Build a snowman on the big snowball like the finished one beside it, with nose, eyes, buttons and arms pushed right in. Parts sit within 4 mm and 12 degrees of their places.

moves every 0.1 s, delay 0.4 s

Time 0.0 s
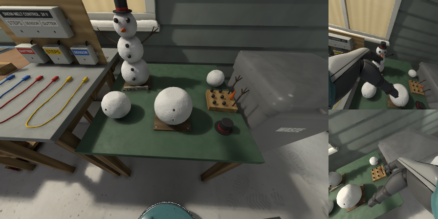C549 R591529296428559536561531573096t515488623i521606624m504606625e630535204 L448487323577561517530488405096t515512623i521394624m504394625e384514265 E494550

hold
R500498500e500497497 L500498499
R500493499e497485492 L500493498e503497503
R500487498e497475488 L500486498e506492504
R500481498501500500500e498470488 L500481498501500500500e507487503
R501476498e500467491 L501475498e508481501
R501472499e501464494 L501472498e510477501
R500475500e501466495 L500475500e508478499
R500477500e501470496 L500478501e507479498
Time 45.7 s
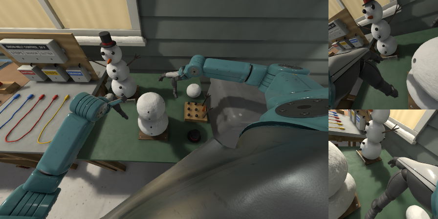C554 R504612368473595483445500584096t514464606i521630607m504630608e595558323 L448608331526595517555500416096t515512623i521396625m504394625e417590242 E467554

R518506516502500496500t500507507i500492507m500492507
R528509524504500494500t500508508i500496504m500496503
R535511530505501492500t500503502i500498501
R539512533505500491500t500499499i500497502m500498502
R541512534504499492500t500501500i500495504m500496504
R542513533504499492500t500503502m500495504
R543513532504498492500t500504502i500497502
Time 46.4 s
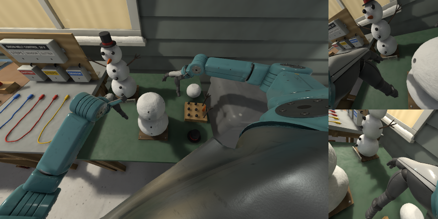C554 R511615374478597486445500584096t515470612i521624612m504624614e596557322 L448608331526595517555500416096t515512623i521396625m504394625e417590242 E467554

R543513531504497494500t500503502m500498501
R544514530504496495500t501500500i500497501
R544516527504494496500t500498499i499500500
R541519524504493497500t500498499i500500501
R530522517504494498500t500502501i500498501m500498501
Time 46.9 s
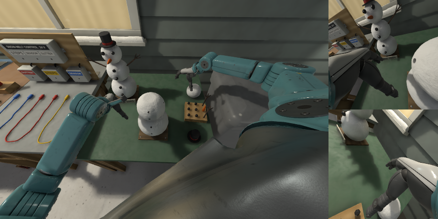C554 R533622392493600493444502583096t515473614i521619616m504620617e596557322 L448608331526595517555500416096t515512623i521396625m504394625e417590242 E467554

R517523509t500501500i501500500m500499500
R507516503t500502501i500501499m500500501
R502508501501499499500m500501500
hold
hold
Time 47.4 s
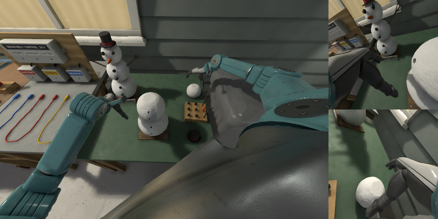C554 R554631405499600499436500577096t515473614i521618617m504619617e592562324 L448608331526595517555500416096t515512623i521396625m504394625e417590242 E467554

hold
R500500500
hold
hold
hold
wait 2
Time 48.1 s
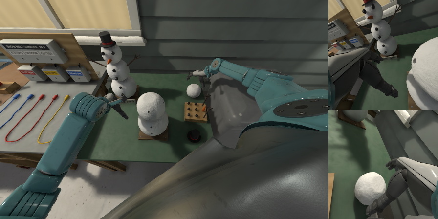C554 R556636406500600500435500576096t515475615i521619616m504619618e589564324 L448608331526595517555500416096t515512623i521396625m504394625e417590242 E467554

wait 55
R500508500m500499500
R500516500t500504502i500497501m500498501
R500521499t500502501i500498501m500497501
R500520499t500504503i500496503m500495503
R501517500500501500500t500503502m500496503
R500513501i500497503m500496503
R500508500t500503501i500496502m500497502
Rt500502501i500497502
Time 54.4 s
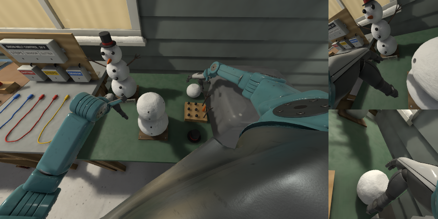C554 R556642406500600500435500576096t515477617i521617617m504617618e587568324 L448608331526595517555500416096t515512623i521396625m504394625e417590242 E467554

Ri500498501m500501500
Rt500501500i500496501m500499500
Rt500499499i500497501m500498501
Rt500504503i500493504m500492504
Rt500509505i500492504m500489503
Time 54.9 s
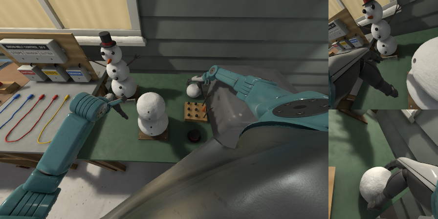C554 R556647406500600500436500577096t515481619i521612621m504612622e583571324 L448608331526595517555500416096t515512623i521396625m504394625e417590242 E467554

Rt500511505i500490503m500489502
Rt501510502i500488501m500489500
Rt501507502i500499500m500499500
Rt501515504i500496501m500498501
Rt500523505i500491503m500495501
Rt500523505i500487503m500493501
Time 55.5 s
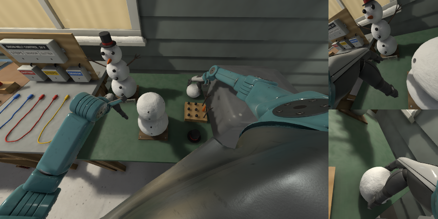C554 R556647406500600500436500577096t514485622i521604625m504604625e583571324 L448608331526595517555500416096t515512623i521396625m504394625e417590242 E467554

Rt499521504m500491501
hold
R499501499
R490501498m500491501
R479501496e502496501
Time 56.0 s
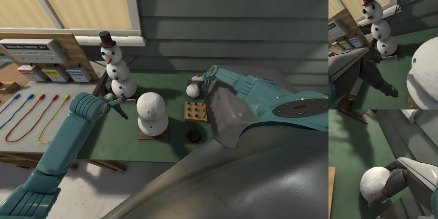C554 R556646406500600500436500577096t515488623i521603625m504604625e583571325 L448608331526595517555500416096t515512623i521396625m504394625e417590242 E467554

R468501494500501500500
R463501492t502521505
R460500492
R461500492500501500500
R461501491
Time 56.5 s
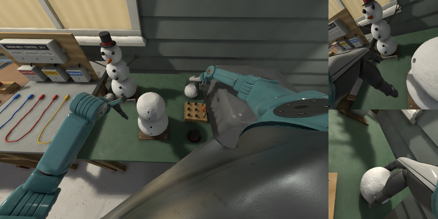C554 R551646405500600500436500577096t513488623i521603625m504603625e583570325 L448608331526595517555500416096t515512623i521396625m504394625e417590242 E467554

R462501489500501501500
R465501484500501501500
R469501479t503520504i499487503
R478501473500502500500
R486501469
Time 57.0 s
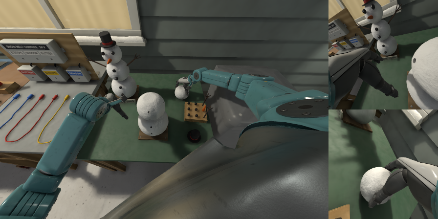C554 R531646401501600500437500578096t514488623i521602625m504603625e581569326 L448608331526595517555500416096t515512623i521396625m504394625e417590242 E467554

R493501467500502500500
R497501466
R499501468
R500501473499501500500
R501501483
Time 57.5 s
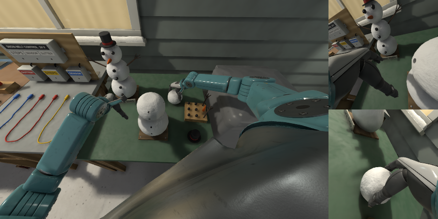C554 R518646388501600500439500580096t515488623i521603625m504603625e583570325 L448608331526595517555500416096t515512623i521396625m504394625e417590242 E467554

R501501492
Rt500520504
R500501499
hold
hold
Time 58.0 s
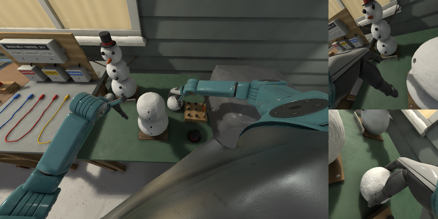C554 R518646375500600500441500581096t515488623i521603625m504603625e590570321 L448608331526595517555500416096t515512623i521396625m504394625e417590242 E467554

hold
Rt499520504i500487503
hold
hold
hold
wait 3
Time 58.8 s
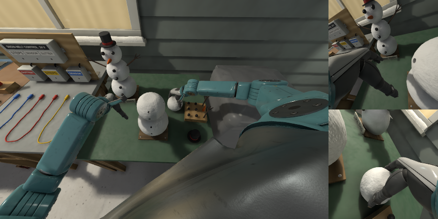C554 R518646374500600500441501581096t515488623i521602625m504603625e590570320 L448608331526595517555500416096t515512623i521396625m504394625e417590242 E467554

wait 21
R500501490500501500500
R501501479500502500500
R501501471500503500500
R502501469500503500500
R501501469500504500500
R501501469500506500500
R500502470500509500500e504504493
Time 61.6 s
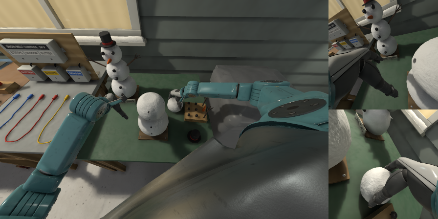C554 R518646370500600500442500581096t514488623i521602625m504603625e592570319 L448608331526595517555500416096t515512623i521396625m504394625e417590242 E467554

R499502470500511500500
R499502470499513500500
R501502470499514500500
R503502470500514500500
R505502470500514500500
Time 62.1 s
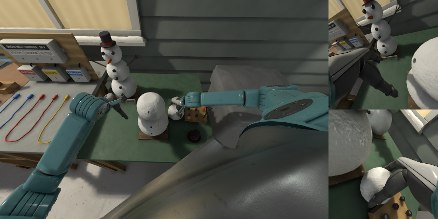C554 R518646354500600500451500587096t514488623i521602625m504603625e597571314 L448608331526595517555500416096t515512623i521396625m504394625e417590242 E467554

R505502470500515500500
R504502470500515499500
R503502469499514499500
R501502468499514500500t502520505i499488503m501491501
R500502468500515500500e489521486
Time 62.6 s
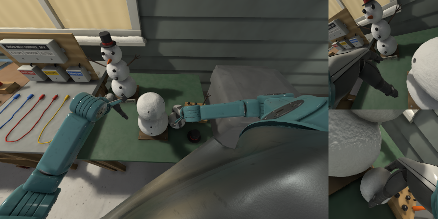C554 R519646339500600500473500596096t513488623i521602625m504603625e597577310 L448608331526595517555500416096t515512623i521396625m504394625e417590242 E467554

R499502467500515500500
R498503468500516499500
R497503469499517499500
R495503470499518500500
R494503471500518500500
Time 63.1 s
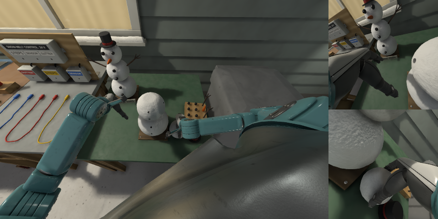C554 R520646323499600500500500600096t514488623i521602625m504603626e593587303 L448608331526595517555500416096t515512623i521396625m504394625e417590242 E467554

R493502471500518500500e477532441
R494503472500518500500e477531418
R499503476500516499500e479519428
R499503482500512499500e483508452
R499503490e490503474
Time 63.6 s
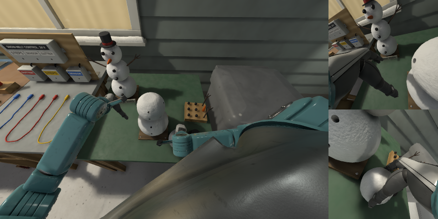C554 R519646310499600500528500596096t514488623i521602625m504603626e584600291 L448608331526595517555500416096t515512623i521396625m504394625e417590242 E467554

R499503495499502499500t501515503i499491502m500493500
R500503498t500505502i500497501m500498501
Rt500499500i500501500m500501500
Rt500499500i500502499m500502500
R500502499500500500500t500498499i500502499m500502499
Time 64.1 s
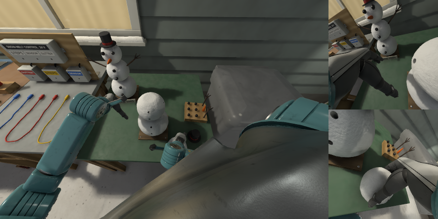C554 R517646298499600500553500585096t515488623i521602625m504603626e575609262 L448608331526595517555500416096t515512623i521396625m504394625e417590242 E467554

Rt500498499i500503499m500503499
Rt500494497i500509496m500506497
R500502500t500490494i500516491m500511494
Rt499491494i500517490
Rt500496497i500508494
